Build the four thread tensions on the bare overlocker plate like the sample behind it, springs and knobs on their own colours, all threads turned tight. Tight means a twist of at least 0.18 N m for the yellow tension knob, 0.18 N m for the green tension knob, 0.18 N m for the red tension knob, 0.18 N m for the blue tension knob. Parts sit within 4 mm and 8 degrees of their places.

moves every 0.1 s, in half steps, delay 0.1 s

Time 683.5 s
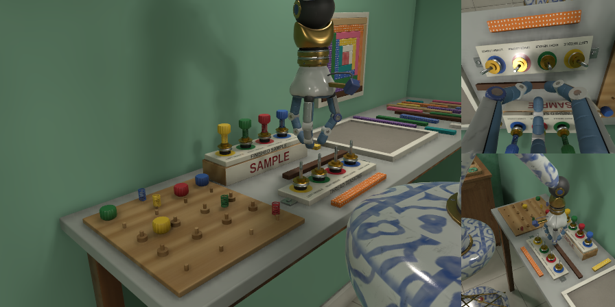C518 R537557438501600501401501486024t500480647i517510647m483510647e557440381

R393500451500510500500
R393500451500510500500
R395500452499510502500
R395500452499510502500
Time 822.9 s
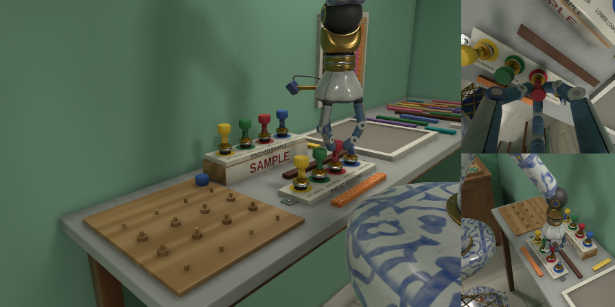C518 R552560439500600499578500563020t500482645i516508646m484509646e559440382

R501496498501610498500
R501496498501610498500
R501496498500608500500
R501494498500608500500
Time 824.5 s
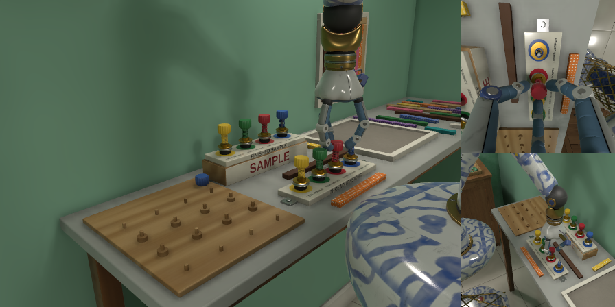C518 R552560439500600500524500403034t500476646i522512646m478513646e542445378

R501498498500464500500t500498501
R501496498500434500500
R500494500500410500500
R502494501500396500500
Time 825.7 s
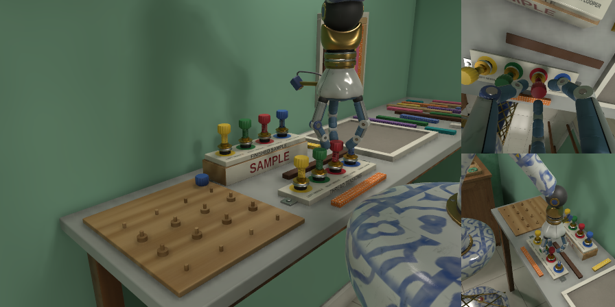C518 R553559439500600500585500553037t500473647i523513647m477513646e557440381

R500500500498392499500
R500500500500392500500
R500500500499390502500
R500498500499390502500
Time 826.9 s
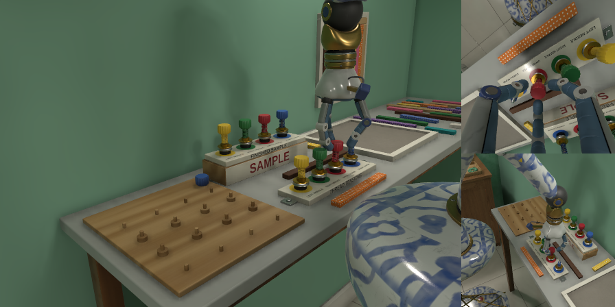C518 R553559439500600500402500522037t500473647i523513647m477513646e572439385

R500500500498392499500
R502500501499392502500
R500500500499390502500
R500500500500390500500
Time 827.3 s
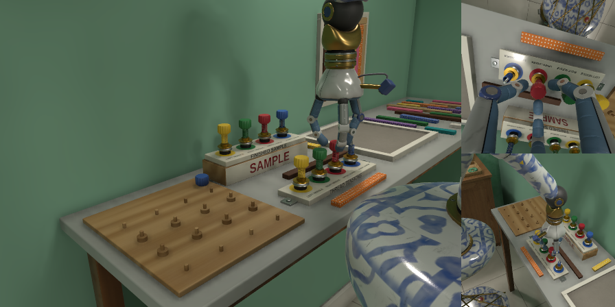C518 R553559439500600500416500446037t500473647i523513647m477513646e577439386

R500500500500390500500
R501500498500390500500
R501502498500392500500
R500504500498396499500t500504500i497498500m503498500
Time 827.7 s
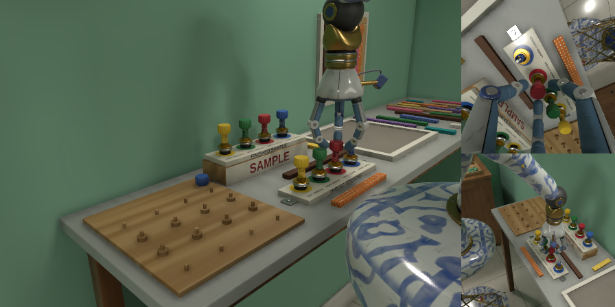C518 R553559439500600501479501402037t500473647i523513647m477513646e583440388

R500504500498406499500t500510500i492495500m508496500
R500504500499426502500t500512500i490494500m510494500
R500502500499460502500t500504498i495497498m504497498e522508507
R500500500500486500500t500509495i489494494m511494494
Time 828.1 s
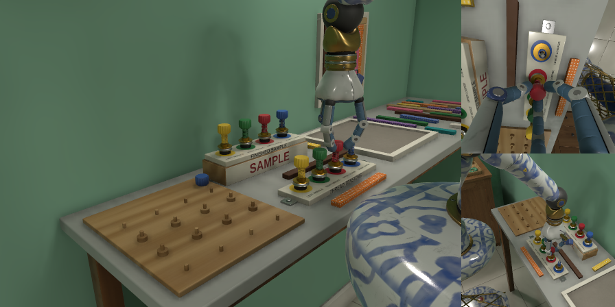C518 R553560439499600500538500408023t500481648i517510647m483510647e588442390

Rt500517490i481489487m521489487
Rt500520489i477486485m525487484
Ri478487485
hold
R499496497
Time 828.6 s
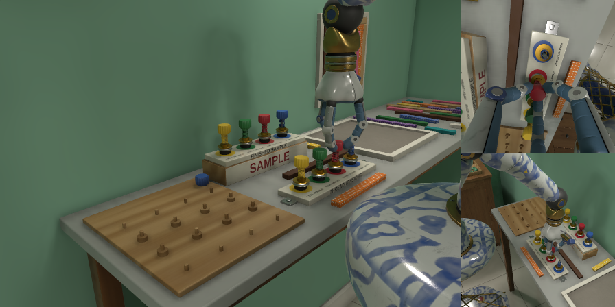C518 R553560439500600500541500409020t500482645i515508645m484509645e589443391

R499494497
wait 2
R499496497500532500500
R499496497500564500500
R499494497500590500500
R499494497502602501500
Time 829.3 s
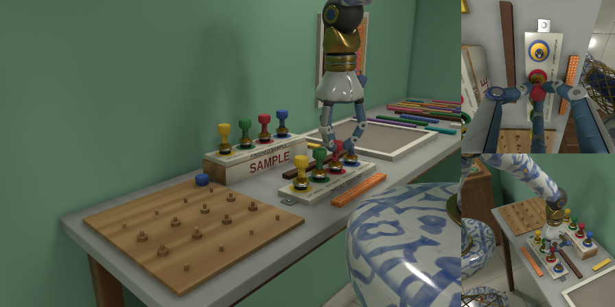C518 R553560439500600500520500402020t500482645i516508645m484509645e587442390

R498494499502610501500
R498496499500612500500i477490486m522486485
R500496500500612500500
R500494500501610498500
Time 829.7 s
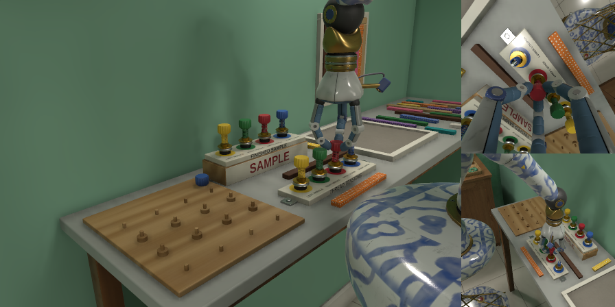C518 R553560439499600500448500415020t500482645i516508645m484509645e582440388

R498494499501610498500
R500496500500610500500
R500496500500610500500
R500494500501610498500
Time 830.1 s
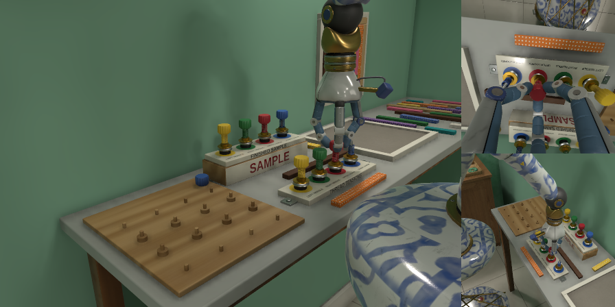C518 R553560439500600500403500477020t500482645i516508645m484509645e576440387

R500494500501610498500
R501494498503610499500
R501494498502610501500
R501494498500610500500
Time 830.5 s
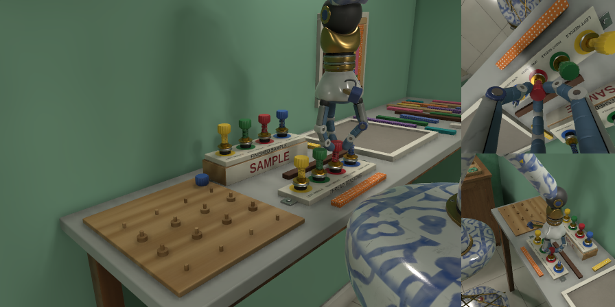C518 R552560439501600500415500553020t500482645i516508645m484509645e571439385

R501494498500610500500m523485484
R501494498501608498500
R501494498501608498500
R501494498500610500500
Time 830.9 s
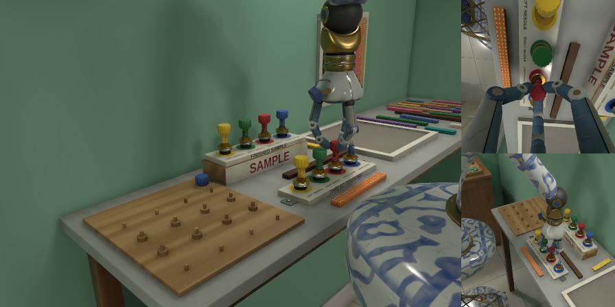C518 R552560439500600500477500597020t500482645i516508645m484509645e566439384

R501494498502610501500
R501494498500610500500
R501494498501610498500
R501494498501610498500
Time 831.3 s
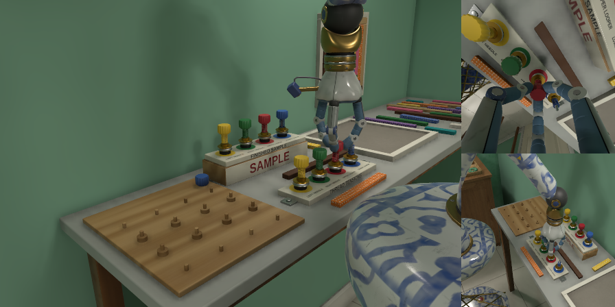C518 R552560439500600500553501585020t500482645i516508645m484509645e561440383

R499494497500610500500
R499494497500610500500
R499494497500610500500
R499494497501610498500
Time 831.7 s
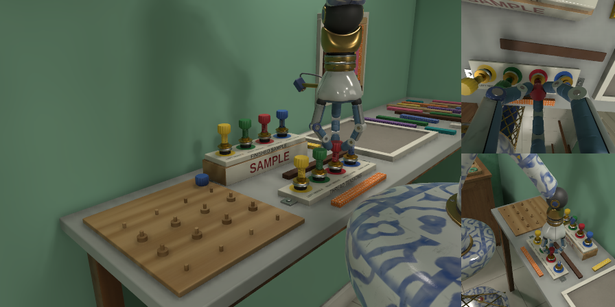C518 R553560439500600499598500522020t500482645i516508645m484509645e555441381

R499494497500608500500t500517491
R499494497500608500500
R499494497500610500500
R499494497501608498500t500514493i482492490m517488488
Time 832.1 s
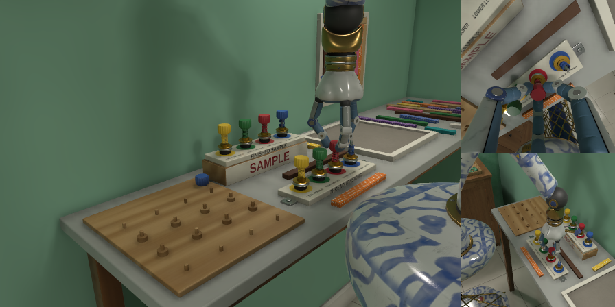C518 R553560439499600500585500447020t500482645i516508645m484509645e550442380

R499494497501596498500t500505498i494497497m506496497
R499494497500580500500t500499500i501500500m499500500
R498494499500548500500i501501500m499501500
R498496499500518500500t500499500i500501500m498501500
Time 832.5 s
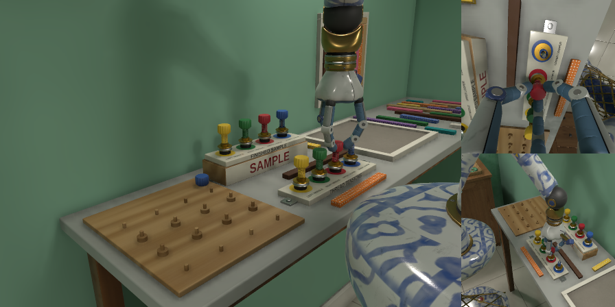C518 R553560439500600500532500405023t500480646i518508646m484510646e543444378

Rt500498500i501501500m498501500
Rt500495500i503503500m496502500
Rt500495500i504504500m496502500
Rt500496500m496502500
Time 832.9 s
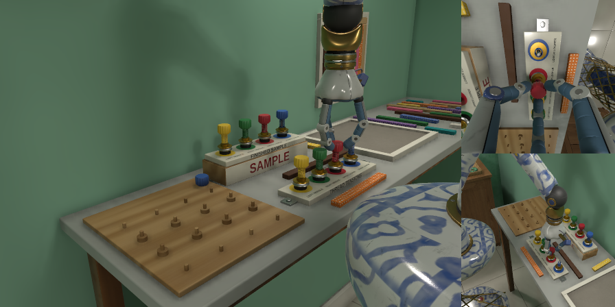C518 R552560439500600500524500403028t500478646i520510646m481511646e543445378

R501502498
Rm498501501
hold
hold
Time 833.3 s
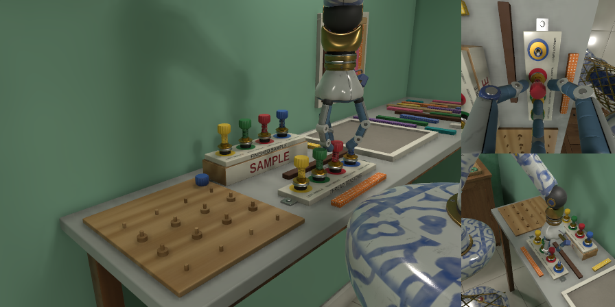C518 R553560439500600500524500403037t500474646i523513646m477513646e543445378

R502500501500470500500t500499500
R502498501500436500500
R501496503500412500500
R499494502500398500500
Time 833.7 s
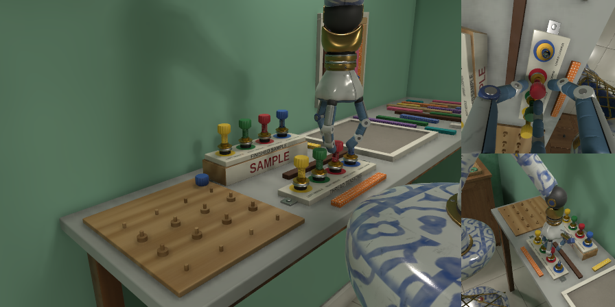C518 R553560439500600500551500414038t500473646i523513646m476514647e545444378

R500496500499392502500
R500498500499390502500
R502500501500390500500
R500500500500390500500
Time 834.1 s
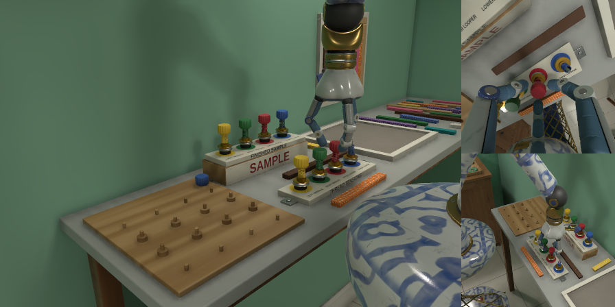C518 R553559439500600500597500474038t500473646i523513646m476514647e551441380

R501500498498392499500
R500500500498392499500
R499498502499390502500
R502498501499390502500
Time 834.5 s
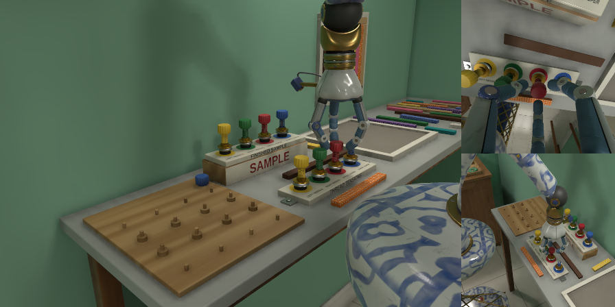C518 R552559439501600500587500550038t500473646i523513646m476514647e557440381

R502500501499392502500
R500500500500392500500
R500500500500390500500
R501500498498390499500
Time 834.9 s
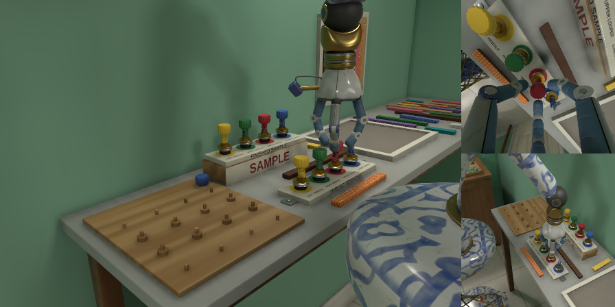C518 R553559439500600500526500597038t500473646i523513646m476514647e562439383

R500500500497390501500
R500500500499390502500
R500500500500392500500
R500500500500392500500
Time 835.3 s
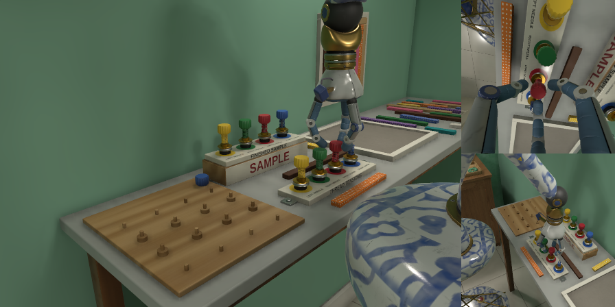C518 R553559439500600500450500586038t500473646i523513646m476514647e567439384

R500500500498390499500
R500500500498390499500
R500500500499390502500
R500500500499390502500
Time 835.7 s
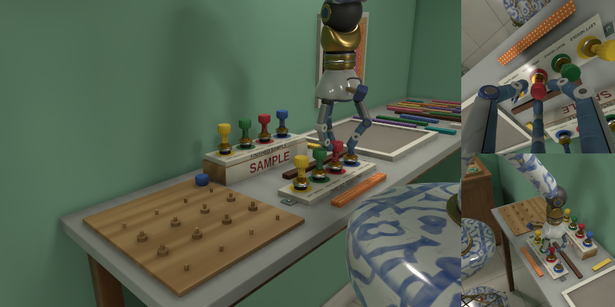C518 R553559439501600500403501525038t500473646i523513646m476514647e572439385

R501500498500390500500
R500500500500392500500
R500498500498392499500
R500498500498390499500
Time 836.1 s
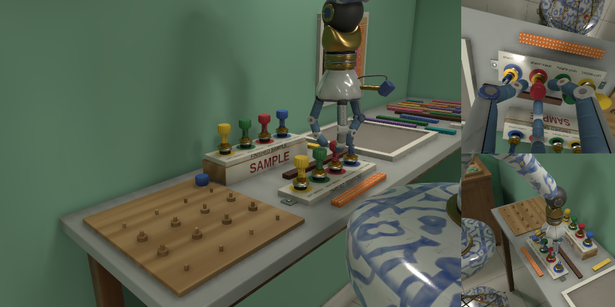C518 R553559439500600501414500450038t500473646i523513646m476514647e577439387

R500500500500390500500
R500502500499390502500
R500502500499392502500
R500502500500394500500t500502501i498499501m503498500
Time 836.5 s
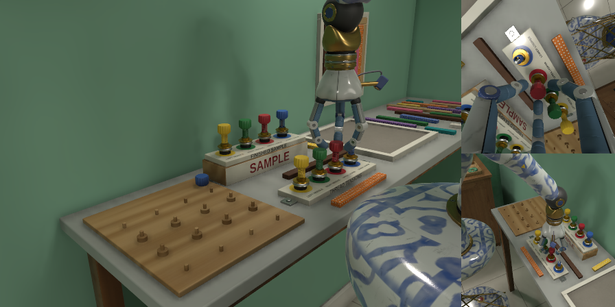C518 R553559439500600500475500403038t500473646i523513646m476514647e583441388

R501504498500404500500t500507501i493497501m508496500
R500504500500420500500t500511500i490494500m511494500
R500502500500452500500t500503499i496498499m504498499
Rt500509496i488493494m512493494
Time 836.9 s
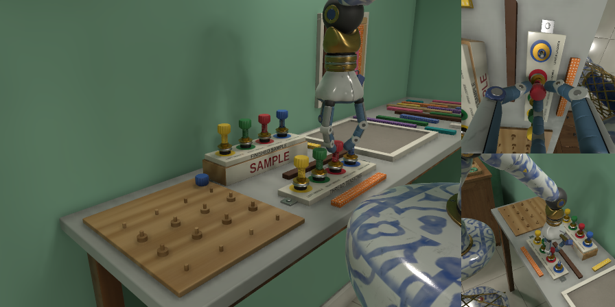C518 R553560439500600500538501407023t500480647i517510647m483510647e588442390

R500500500t500516492i480488487m521488487
Rt500521489i474485482m526486482
Ri475485484
Rt500514494i482489490m519490489
R500496500t500513494i483490491m518490490
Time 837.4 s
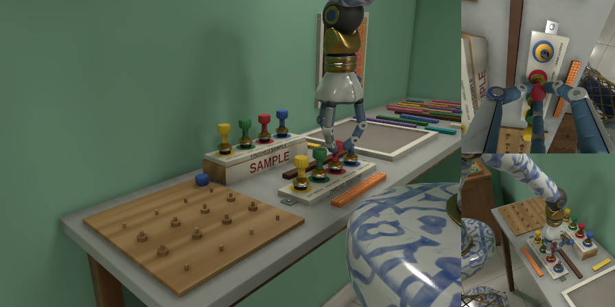C518 R553560439500600501540501408020t500482646i516509646m484509646e589443391

Ri483490490
R500496500
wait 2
R500496500500530500500m519491489
R500496500500562500500
R500496500500588500500t500514493i481489489m520490488
R500496500500602500500t500516492i478488487m522488486
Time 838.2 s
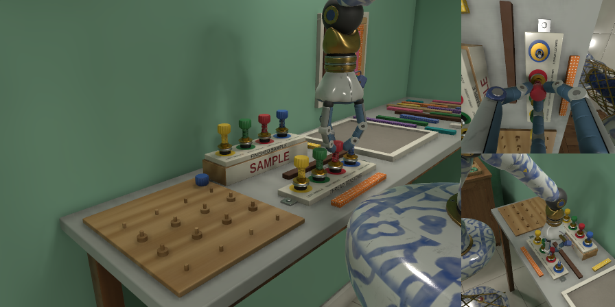C518 R553560439500600500513500401020t500482646i516509646m485509646e585442390

R500496500500608500500t500518490i476487484m524486484
R500496500502610501500t500519490i475486484m525485483
R500496500503610499500
R500494500501610498500
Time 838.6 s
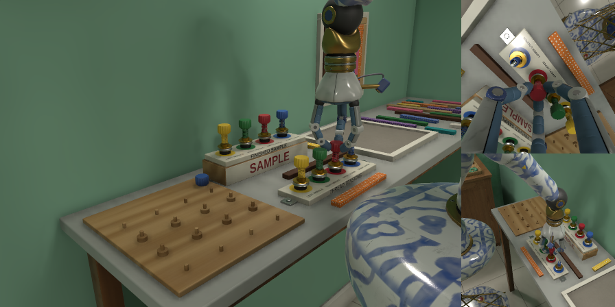C518 R553561439500600500448500415020t500482646i516509646m485509646e581441389

R500494500500610500500
R500494500502610501500
R500494500503610499500
R500494500501610498500
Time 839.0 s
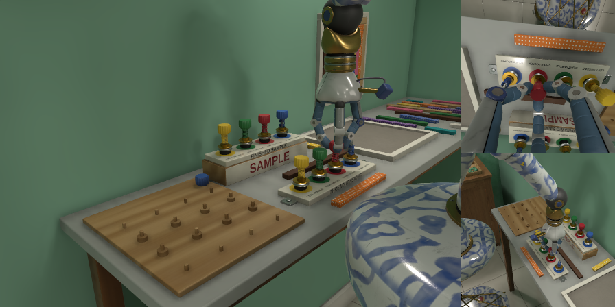C518 R553561439500600500403500477020t500482646i516508646m485509646e575440387

R500494500500610500500i474488484
R500494500502608501500
R500494500503608499500
R500494500501610498500
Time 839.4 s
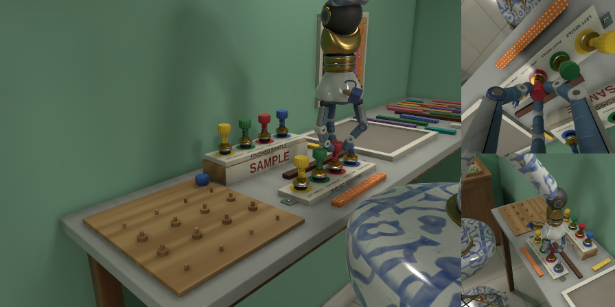C518 R553561439500600500415500553020t500482646i516509646m485509646e570439386

R500494500500610500500
R500494500500610500500
R500494500501610498500
R500494500501610498500
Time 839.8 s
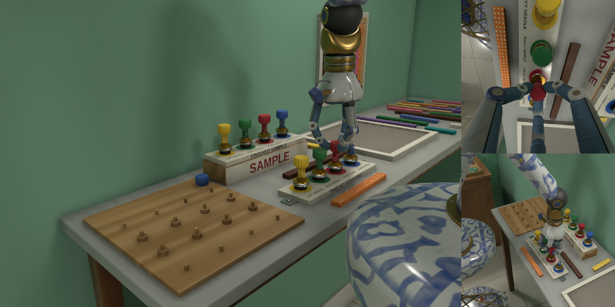C518 R553561439500600499477501597020t500482646i516509646m485509646e565440384

R500494500503610499500
R501494498503610499500
R500494500500610500500
R500494500500610500500
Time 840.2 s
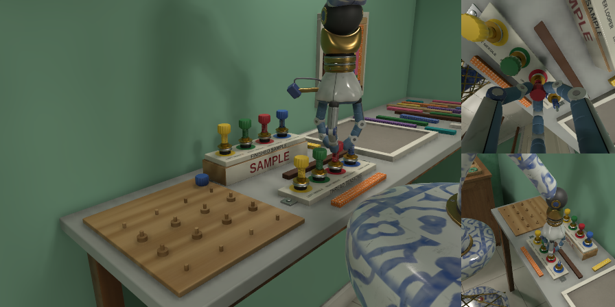C518 R553561439500600500553500585020t500482646i516509646m485509646e560440383

R500494500500608500500
R499494497501608498500
R501494498501610498500
R498494499500610500500
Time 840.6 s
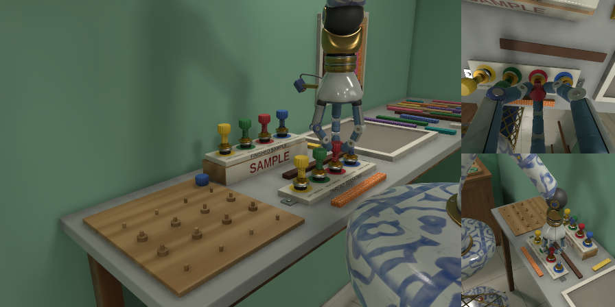C518 R553561439500600500597501523020t500482646i515509646m484509646e555441382

R498494499500610500500
R498494499500610500500
R499494497500610500500
R498494499500606500500t500514493i481489489m520489488
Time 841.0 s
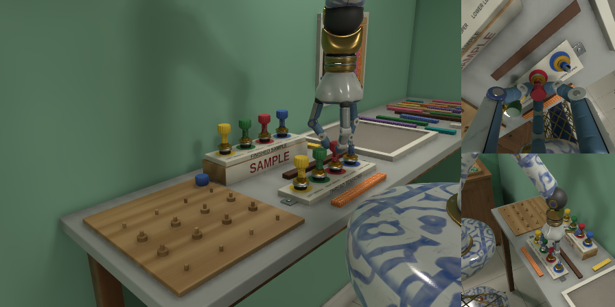C518 R553561439499600500584500446020t500483646i516509646m485509646e549443380

R498492499500596500500t500505498i493496497m507496497
R498492499500580500500t500499500i500501500m499500500
R500494500500548500500t500499500i500501500
Rt500498500i500501499m498500500
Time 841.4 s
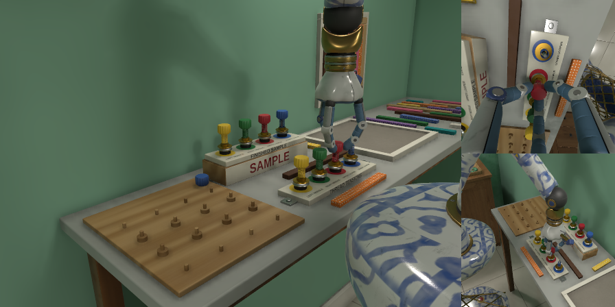C518 R552560439499600500531501405023t500481646i518510647m484511647e543445378

Rt500498500i500501499m498500500
Rt500495500i504502499m494503500
Rt500495500i505503499
Rt500495500i504502500
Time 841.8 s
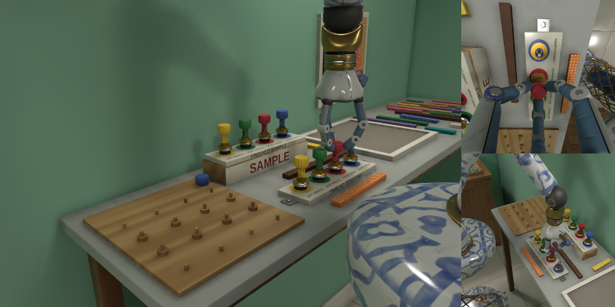C518 R552560439499600500524500403028t500478646i519512646m481511647e542445378

R501502498
hold
R501502498
hold
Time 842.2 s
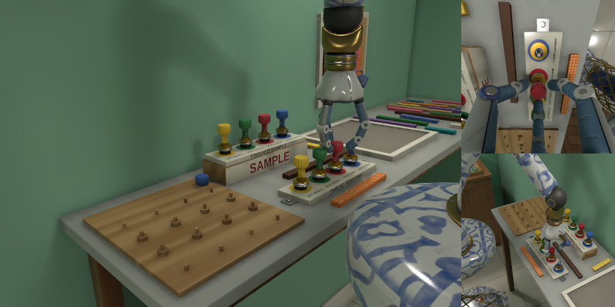C518 R553560439499600500524500403037t500473646i523514646m477514647e542445378

hold
hold
R500498500500470500500
R500496500500436500500
R500494500500410500500
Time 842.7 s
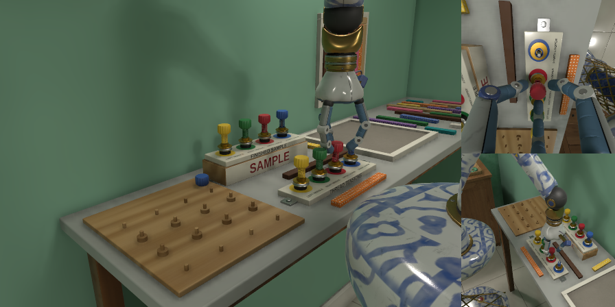C518 R553560439499600500531500405037t500473646i523514646m477514647e543445378

R500494500500398500500
R500496500500392500500
R502498501500390500500
R502500501498388499500
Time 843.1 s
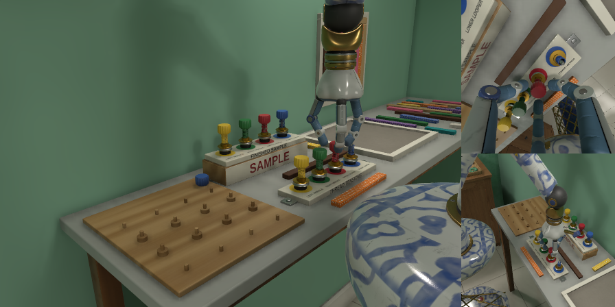C518 R552559439500600500585500447037t500473646i523514646m477514647e549442379

R500500500498388499500
R500498500499390502500
R500498500499390502500
R500500500500390500500
